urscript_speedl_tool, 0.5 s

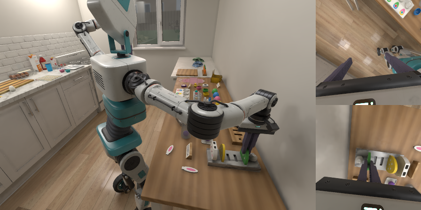R 375 511 479, 0 100 1, -98 0 19, 9. L -256 208 1245, 0 100 0, 57 0 -82, 128. Base. Camera 591, -2 48 88, 100 4 0

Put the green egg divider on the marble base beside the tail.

speedl(in_tool([0.001, 0.000, 0.000, 0.00, 0.00, 0.00]), a=5) # right
rq_move(216) # right
speedl(in_tool([0.000, 0.000, 0.000, 0.00, 0.00, 0.00]), a=5) # left
rq_move(0) # left
set_base([0.000, 0.000, 0.000])
